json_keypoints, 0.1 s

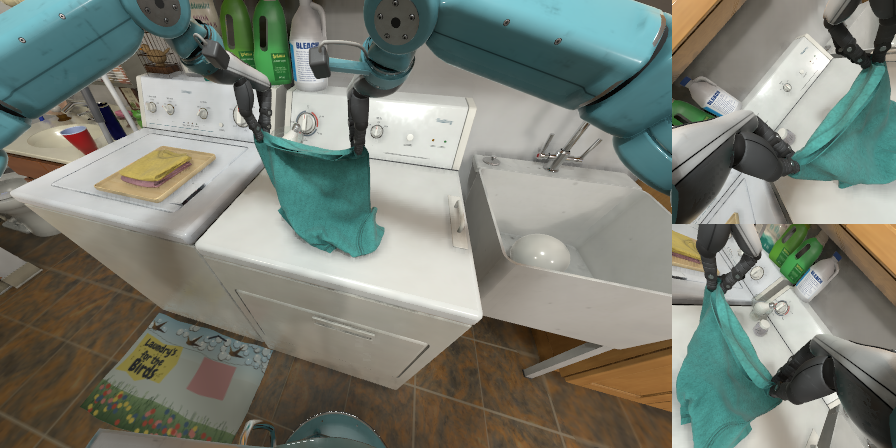R 547 -2 1162, 0 0 -100, 98 18 0, 0, tips 16 38 125, 21 51 126, 8 52 126. L 586 193 1163, 0 0 -100, -92 40 0, 0, tips 17 -37 125, 22 -52 126, 6 -43 123. Base. Camera 151 6 1357, 69 6 -72, 8 -100 0
{"right": {"points": [546.5, -1.8, 1282.4, 537.2, -3.7, 1162.4, 556.8, 0.0, 1162.5], "thumb": [15.7, 38.0, 125.4], "index": [21.1, 51.3, 125.9], "middle": [7.7, 51.8, 125.7]}, "left": {"points": [585.2, 192.4, 1282.8, 576.5, 196.8, 1162.8, 594.8, 188.8, 1162.8], "thumb": [17.4, -37.2, 125.2], "index": [21.6, -51.7, 126.1], "middle": [5.7, -42.7, 122.6]}, "base": [0.0, 0.0, 0.000]}

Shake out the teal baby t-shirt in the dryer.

{"right": {"points": [540.4, -2.3, 1282.4, 530.1, -4.4, 1162.5, 549.7, -0.4, 1162.4], "thumb": [19.3, 75.4, 106.5], "index": [18.7, 26.9, 113.0], "middle": [5.0, 40.0, 119.0]}, "left": {"points": [575.3, 192.6, 1282.8, 566.3, 196.9, 1162.8, 584.8, 189.1, 1162.8], "thumb": [19.1, -73.5, 106.5], "index": [18.3, -26.3, 113.2], "middle": [5.0, -36.7, 118.8]}, "base": [6.4, 7.1, -0.011]}
